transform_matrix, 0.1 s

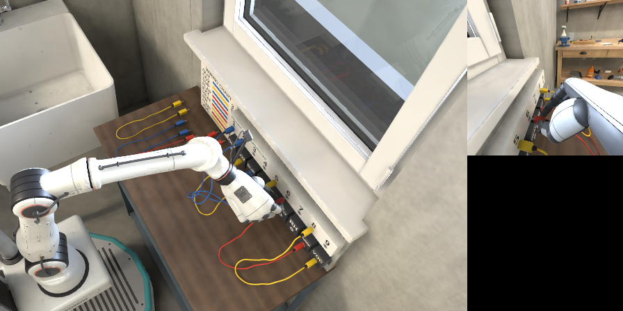R 690 -291 195, 61 -6 -79, -10 -99 0, 2, tips 22 49 176, 23 81 178, 9 64 88, -14 61 79, -31 60 72. Base. Camera 226 -631 1248, 35 43 -83, 83 -56 7
matrix: 0.785 -0.105 0.611 0.690 -0.083 -0.994 -0.063 -0.291 0.614 -0.001 -0.789 0.195; gripper: 0.002; thumb: 0.022 0.049 0.176; index: 0.023 0.081 0.178; middle: 0.009 0.064 0.088; ring: -0.014 0.061 0.079; little: -0.031 0.060 0.072
base: 0.000 0.000 0.000

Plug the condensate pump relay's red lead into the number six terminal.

matrix: 0.785 -0.105 0.610 0.694 -0.083 -0.995 -0.063 -0.291 0.614 -0.001 -0.790 0.194; gripper: 0.000; thumb: 0.022 0.058 0.174; index: 0.024 0.072 0.175; ring: -0.014 0.062 0.079
